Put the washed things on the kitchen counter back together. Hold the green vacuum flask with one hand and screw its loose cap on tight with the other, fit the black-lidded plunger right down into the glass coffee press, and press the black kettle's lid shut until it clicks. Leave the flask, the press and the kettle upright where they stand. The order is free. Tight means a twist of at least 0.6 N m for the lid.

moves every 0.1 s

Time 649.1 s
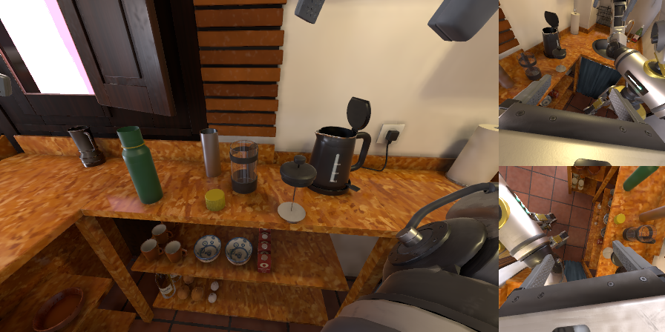C530 R514491289467594509469481593110e589483287 L436503288587543524523508403110e383529222

R500500500500500500460
R502501503500502500460
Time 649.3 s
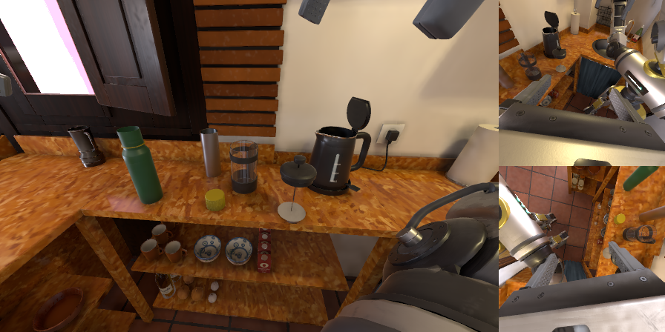C530 R514491289467594509469481593096e589483287 L436503288587543524523508403110e383529222

R506503508500504501460
R514506518500508502460
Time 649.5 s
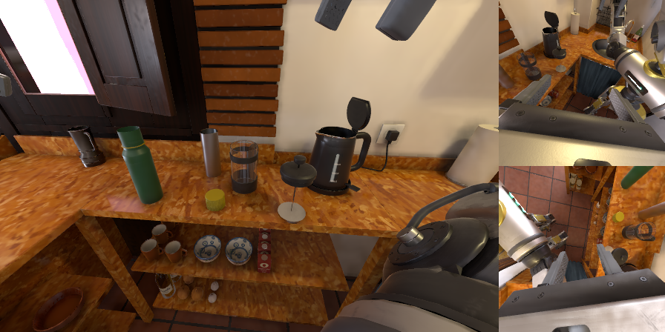C530 R516492292467594510473480594041e590485288 L436503288587543524523508403110e383529222

R521510528500513503460
R527512535501516504471
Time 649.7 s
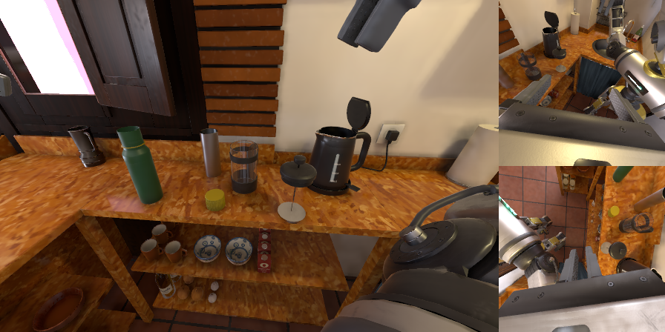C530 R520494297466593513481480596015e593489290 L436503288587543524523508403110e383529222

R530512538501518505500
R531511539501519505500e516530506
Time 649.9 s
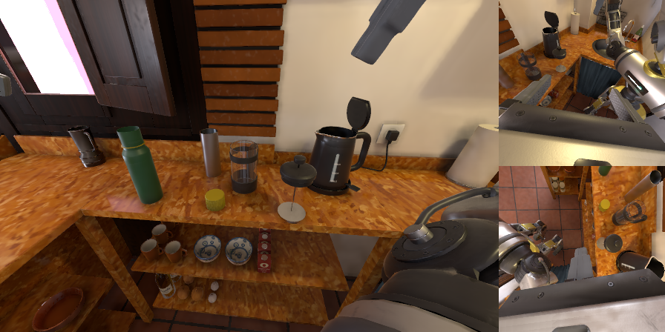C530 R528497307464591519498479598000e597496293 L436503288587543524523508403110e383529222

R531511539501519504500e515524495
R531510538501518504500e514520489
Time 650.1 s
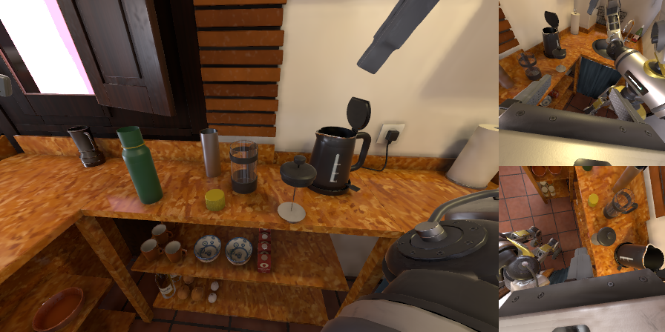C530 R534499315464590524512479597000e600502292 L436503288587543524523508403110e383529222

R531509539501518504500e513516485
R531508539501518504500e512510479
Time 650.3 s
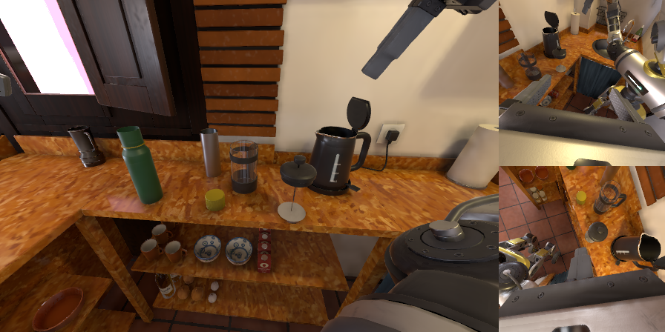C530 R541501323465589529525479595000e603506290 L436503288587543524523508403110e383529222

R532508539501519504500e510503473
R533507538501519504500e507496468
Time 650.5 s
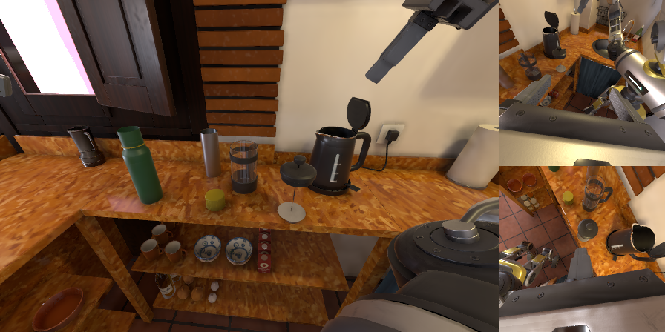C530 R545503329466588533535480591000e605507285 L436503288587543524523508403110e383529222

R534507539501519504500e504492469
R534507539501519504500e502495481
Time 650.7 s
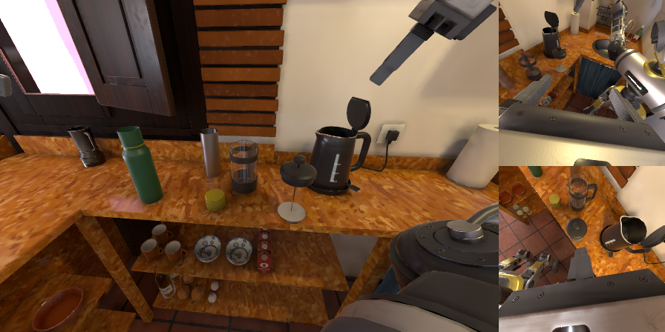C530 R554505340468587538551481584000e606506278 L436503288587543524523508403110e383529222

R535507540501519504500e501499494
R535507541501519504500
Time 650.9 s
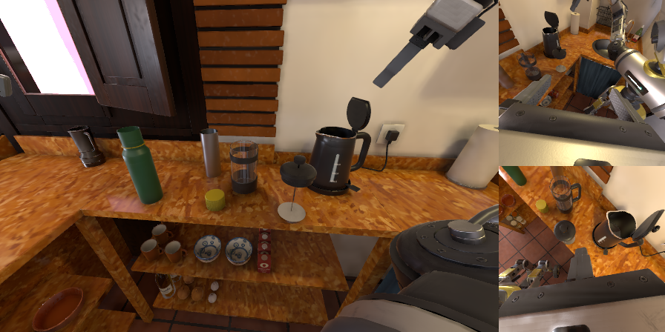C530 R560506346470586542560483578000e606506277 L436503288587543524523508403110e383529222

R534507540502519504500
R533507538502519504500
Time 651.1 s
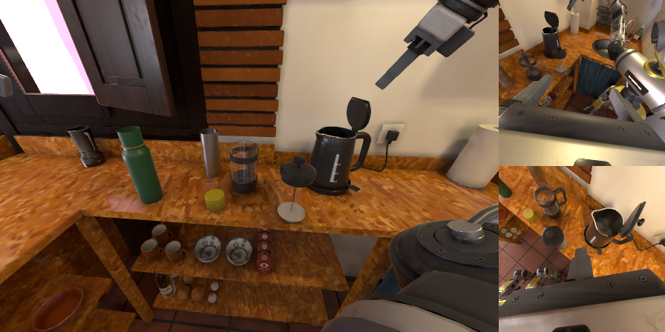C530 R569508356474584547573484567000e606506278 L436504288587543524523508403110e383529222

R533507538501519504500
R533508539501519504500
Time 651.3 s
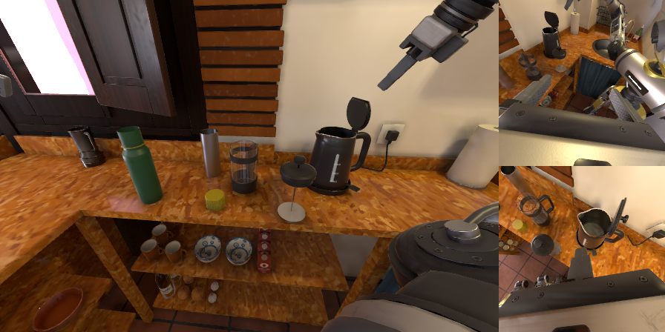C530 R574509362477584550579486559000e606506280 L436503288587543524523508403110e383529222

R533509539501519504500
R533510538501518504500
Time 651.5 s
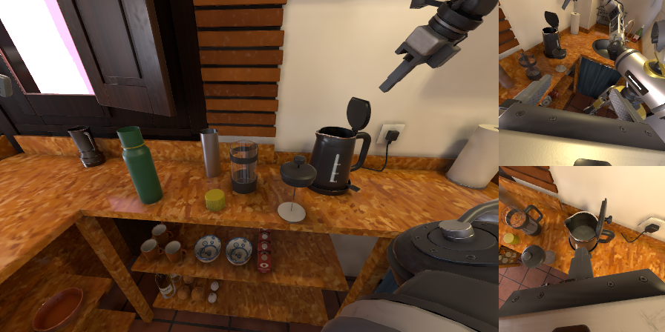C530 R582512372483583554589489545000e605506283 L436504288587543524523508403110e383529222

R532512537501518504500
R531516537501519505500
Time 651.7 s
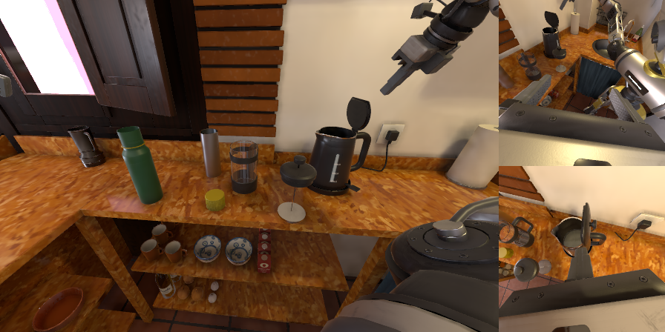C530 R589515380487582556594492533000e604506286 L436504288587543524523508403110e383529222

R529521537502520505500
R524527532502519504500
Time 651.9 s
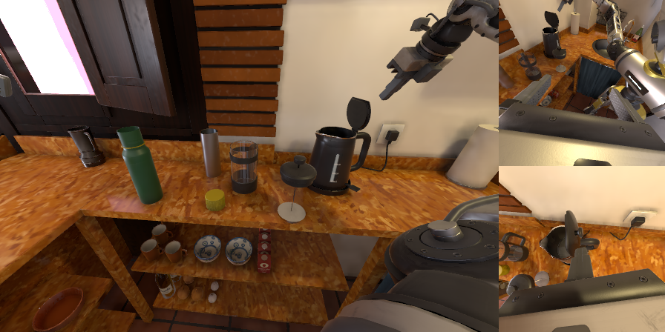C530 R595520388492581558598496519000e603506290 L436504288587543524523508403110e383529222

R517532525501518504500
R509528516501514503500
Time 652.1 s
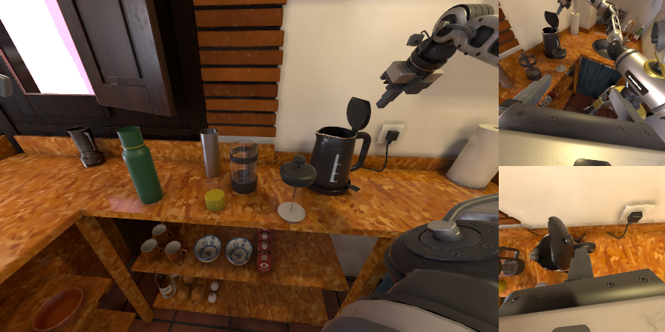C530 R598527392497581559600499507000e603508292 L436504288587543524523508403110e383529222

R503520508501509502500
R500511502501505501500
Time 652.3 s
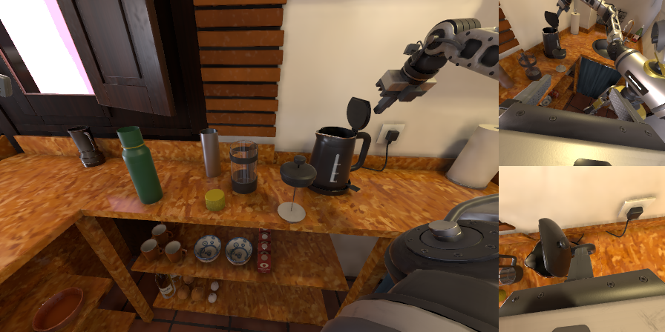C530 R598531394499581559600500502000e603509292 L436504288587543524523508403110e383529222

R500505500
R501502500500501500500
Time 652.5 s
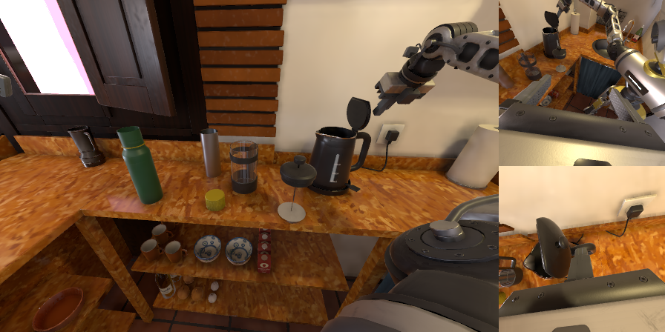C530 R598532394500580560600500500000e603509292 L436503288587543524523508403110e383529222

hold
hold
R499499500
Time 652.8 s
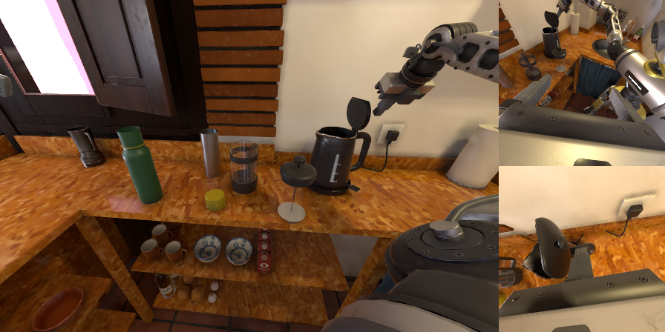C530 R598532394500580560600500500000e603509292 L436503288587543524523508403110e383529222

R493497499
R484496499
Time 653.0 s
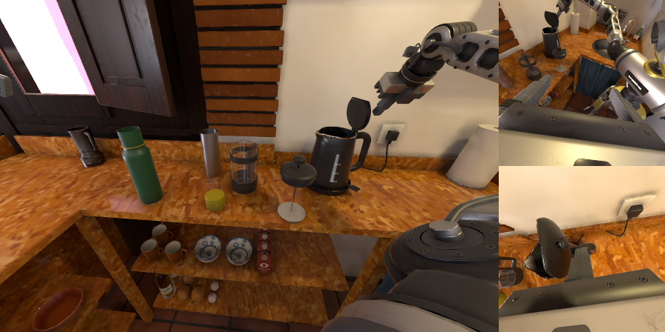C530 R597531394500580560600500500000e603509292 L436503288587543524523508403110e383529222

R473497497
R465499496
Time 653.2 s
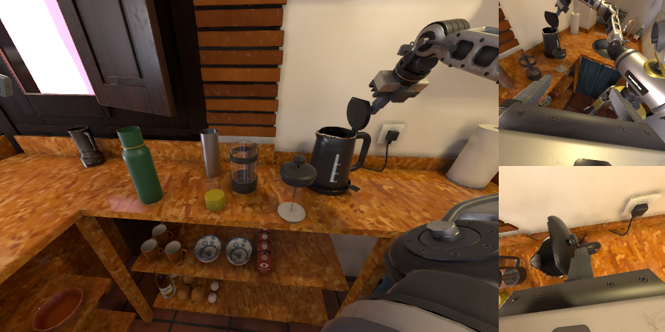C530 R592531393500580560600500500000e603507292 L436503288587543524523508403110e383529222

R461505496
R461512497
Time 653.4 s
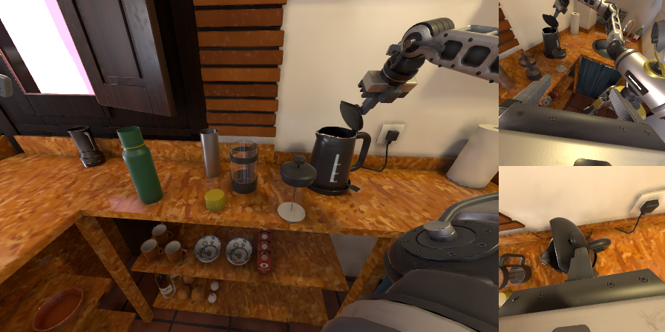C530 R583531392500580560600500500000e602506292 L436504288587543524523508403110e383529222

R464518497e498502506
R470520498
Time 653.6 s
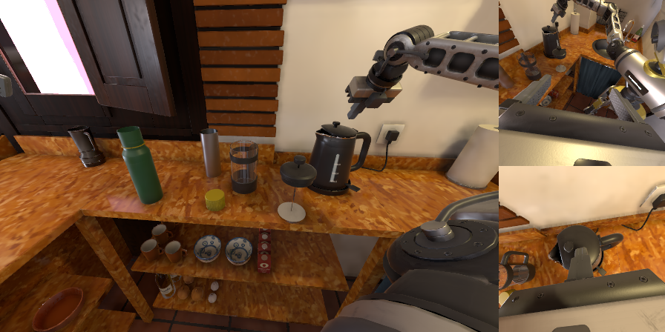C530 R576535392500580560600500500000e602506293 L436503288587543524523508403110e383529222

R482522499
R493523499
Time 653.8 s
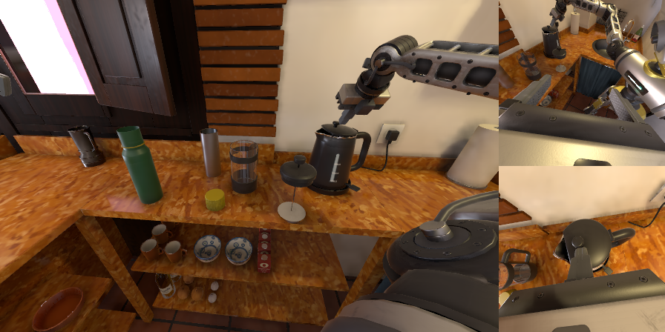C530 R571540391500580560600500500000e602507294 L436503288587543524523508403110e383529222

R498521499
R500518500
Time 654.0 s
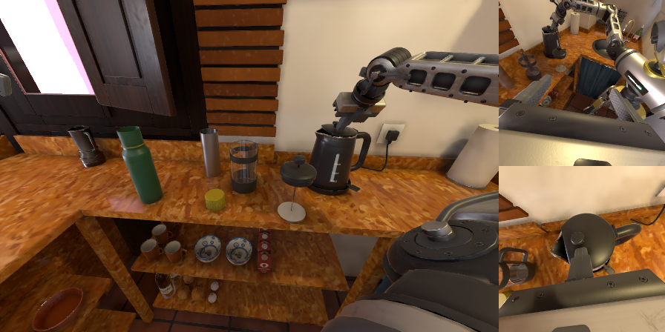C530 R571544391500580560600500500000e602507294 L436503288587543524523508403110e383529222

R500515500
R500515500
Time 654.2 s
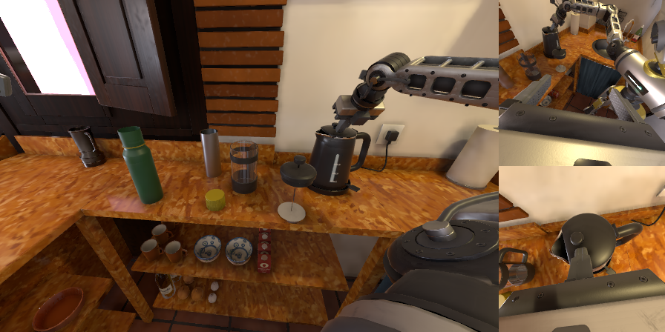C530 R571545392500579562600500500000e603507294 L436503288587543524523508403110e383529223

hold
R500516500
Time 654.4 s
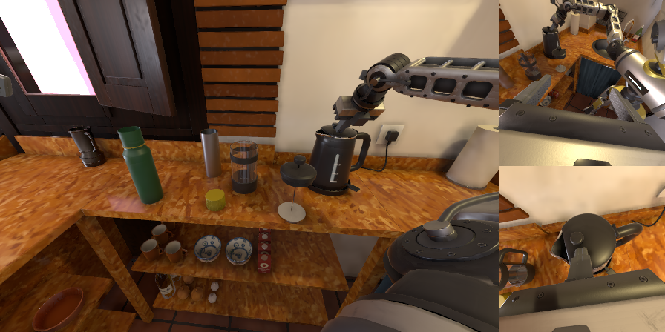C530 R571545392500578562600500500000e603507293 L436503288587543524523508403110e383529223

hold
hold
R500510500
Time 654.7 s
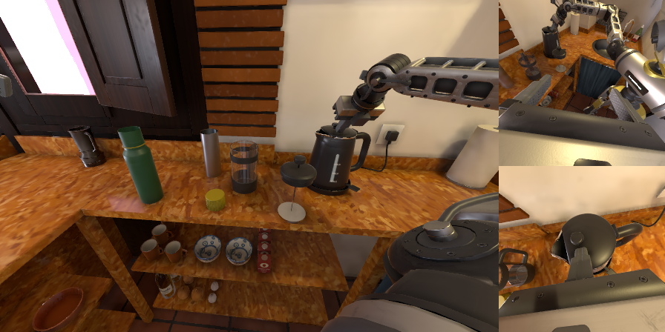C530 R571544392500578562600500500000e603507293 L436503288587543524523508403110e383529223

R500503500
R498491499
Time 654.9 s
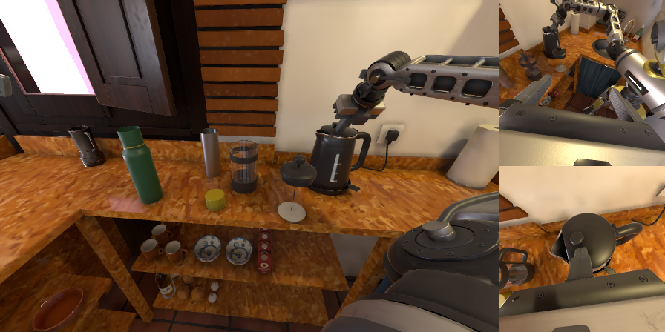C530 R571544391500579561600500500000e602507293 L436503288587543524523508403110e383529222

R495479495497500500540
R487476487498499500540
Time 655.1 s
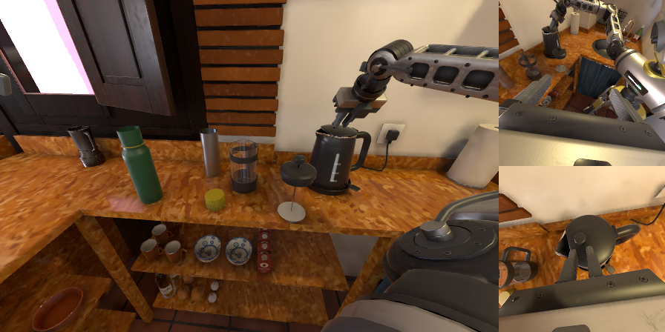C530 R569539390500581559600500500033e602506294 L436503288587543524523508403110e383529222

R478484479498499500540
R470494472498498500536
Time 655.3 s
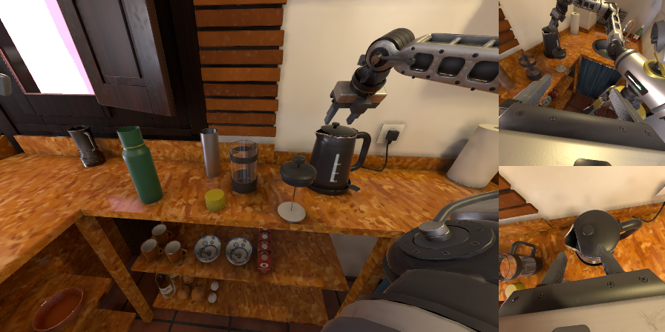C530 R563536385499581558600500501072e601505293 L436503288587543524523508403110e383529222

R464501467498498500500
R463503465498498500500
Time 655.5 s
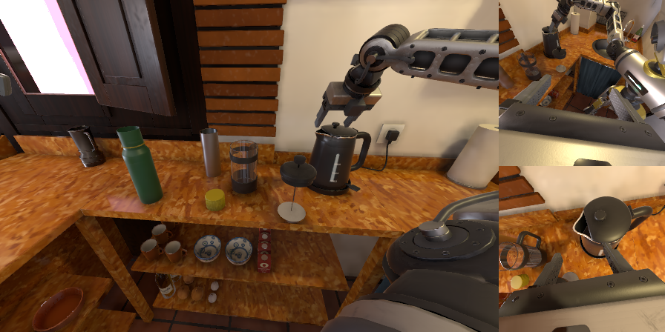C530 R555537377499582557600500503076e601503291 L436503288587543524523508403110e383529222

R464503466497498500500
R464503466497498500500e497497503
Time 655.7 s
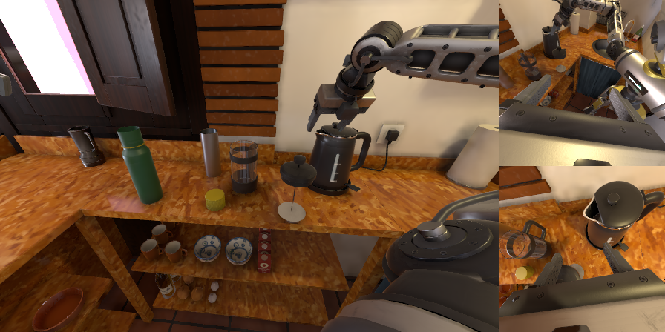C530 R550537372498583556600500504076e601501290 L436503288587543524523508403110e383529223

R463504466497498500500e496497506
R464506468497498500500
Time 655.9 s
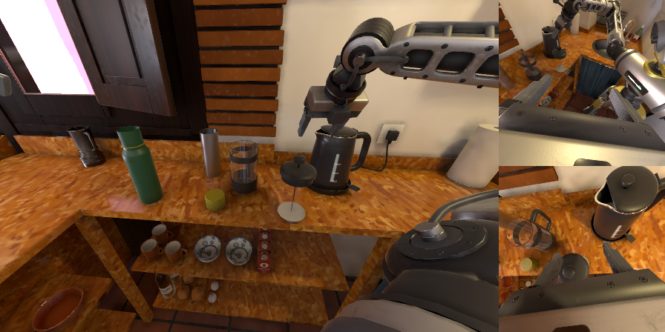C530 R542538364498584554600500505076e600501291 L436503288587543524523508403110e383529222

R468508471497498500500
R478508480498498500500
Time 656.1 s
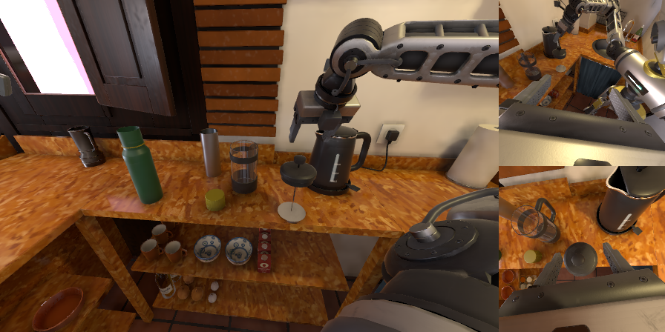C530 R534540357497585552600499507076e599499293 L436503288587543524523508403110e383529222

R487506489
R494504495
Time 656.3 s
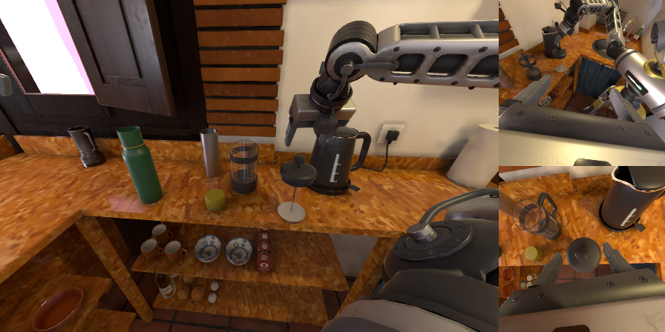C530 R532541355497585552600499507076e598498294 L436503288587543524523508403110e383529222

R497502498
hold
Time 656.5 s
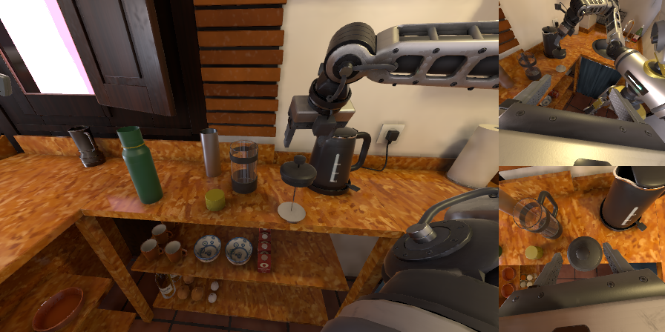C530 R531541355497585552600500507076e598498294 L436503288587543524523508403110e383529222

hold
hold
Re502508505
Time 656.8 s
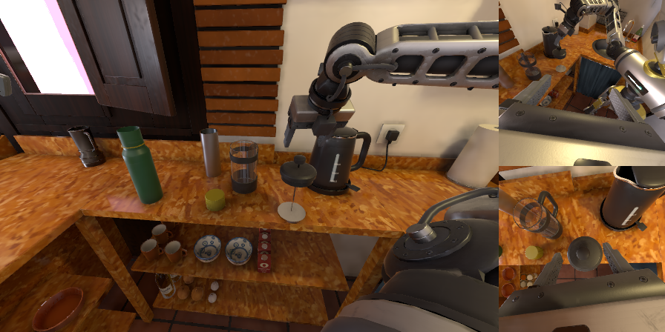C530 R531541355497585552600500507076e598498294 L436503288587543524523508403110e383529222

Re504523515
Re504532521
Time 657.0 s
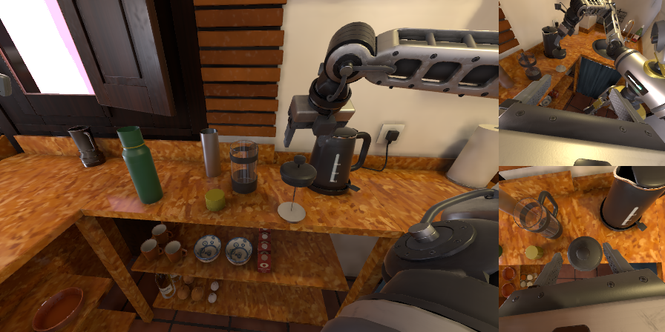C530 R531541355496585552600500507076e598503297 L436503288587543524523508403110e383529222

Re502536523
Re499536523
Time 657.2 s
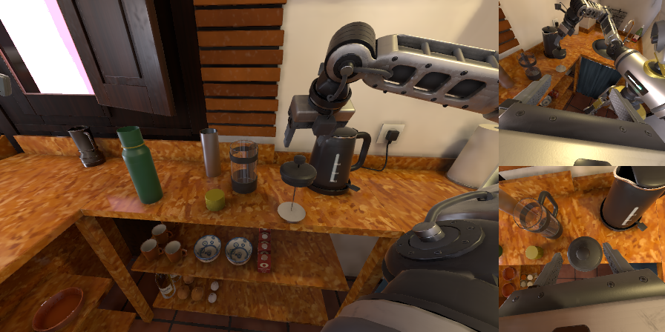C530 R531541355496585552600500507076e599510302 L436503288587543524523508403110e383529222

Re495535523
R500501500e494530519
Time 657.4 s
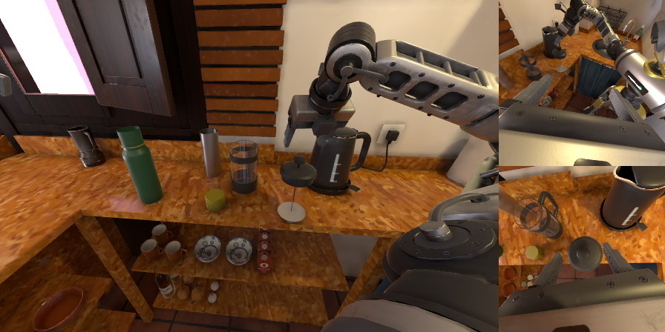C530 R531541355496585552600500507076e598518307 L436503288587543524523508403110e383529222

Re494524515
Re495518511
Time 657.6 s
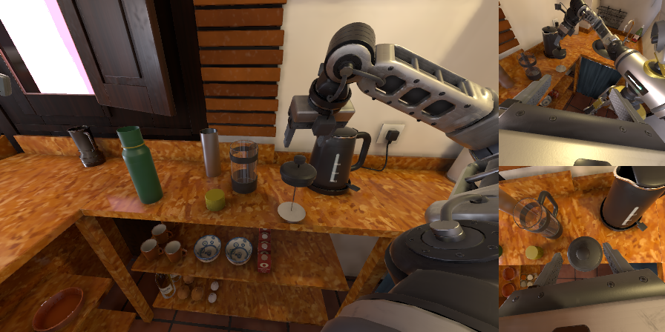C530 R531541355496585552600500507076e597523310 L436503288587543524523508403110e383529222

Re495513509
Re497509506
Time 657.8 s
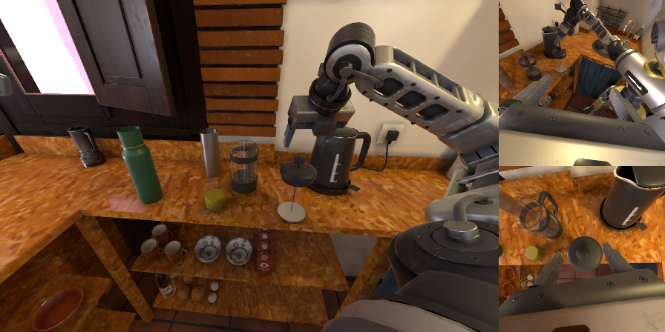C530 R531541355496585552600500507076e596526312 L436503288587543524523508403110e383529222

Re497506505
hold
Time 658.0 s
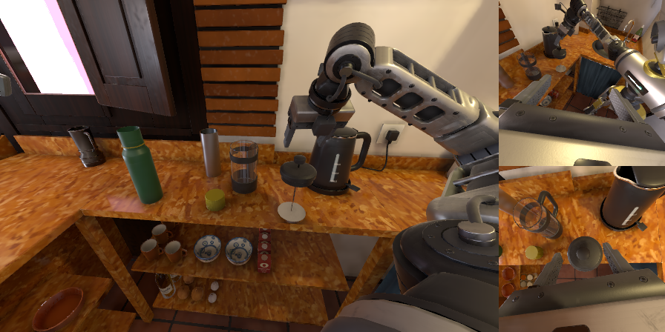C530 R531541355496585552600500507076e596528312 L436503288587543524523508403110e383529222

Re498504504
hold
